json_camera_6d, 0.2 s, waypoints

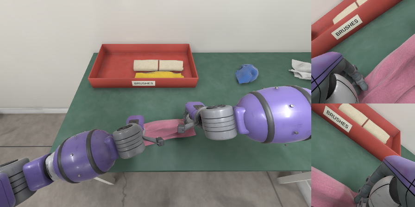R 126 73 533, 0 59 81, -3 -81 59, 0, tips 14 44 124, 22 50 125, 6 53 126, -13 47 122. L -63 124 568, 0 59 81, 10 81 -58, 33, tips 15 -22 125, 21 -70 125, 4 -71 125, -13 -71 122. Base. Head 0 54. Camera 549, 0 -59 -81
{"right": {"position": [0.126, 0.073, 0.533], "rotation": [-0.999, 0.024, -0.021, -0.032, -0.807, 0.590], "gripper": 0.000, "thumb": [0.014, 0.044, 0.124], "index": [0.022, 0.050, 0.125], "middle": [0.006, 0.053, 0.126], "ring": [-0.013, 0.047, 0.122]}, "left": {"position": [-0.063, 0.124, 0.568], "rotation": [0.995, -0.080, 0.058, 0.098, 0.805, -0.585], "gripper": 0.033, "thumb": [0.015, -0.022, 0.125], "index": [0.021, -0.070, 0.125], "middle": [0.004, -0.071, 0.125], "ring": [-0.013, -0.071, 0.122]}, "base": [0.000, 0.000, 0.000], "head": [0.001, 0.944]}

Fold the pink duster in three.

{"right": {"position": [0.126, 0.074, 0.534], "rotation": [-0.999, 0.024, -0.021, -0.032, -0.807, 0.590], "gripper": 0.000, "thumb": [0.021, 0.081, 0.102], "index": [0.019, 0.029, 0.114], "middle": [0.005, 0.040, 0.119], "ring": [-0.013, 0.048, 0.122]}, "left": {"position": [-0.063, 0.125, 0.569], "rotation": [0.995, -0.079, 0.059, 0.099, 0.804, -0.587], "gripper": 0.022, "thumb": [0.015, -0.028, 0.125], "index": [0.021, -0.064, 0.126], "middle": [0.004, -0.067, 0.125], "ring": [-0.013, -0.066, 0.122]}, "base": [0.000, 0.000, 0.000], "head": [-0.001, 0.944]}
